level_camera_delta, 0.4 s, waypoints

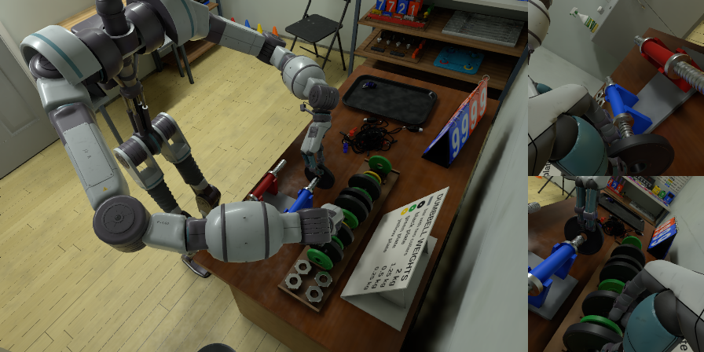R 108 938 557, 1 100 0, 59 -1 81, 34, tips 22 31 153, 29 85 155, 6 86 154. L 118 950 850, 25 94 -24, 55 6 83, 10, tips 20 -42 153, 30 -71 154, 6 -73 154. Base. Camera 1090, -7 75 65, 100 9 0

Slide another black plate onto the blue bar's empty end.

R500522500499499500496t500503500i500497500m500497500 L490495485500500500490t508463483i499524488m501512494 B500500500
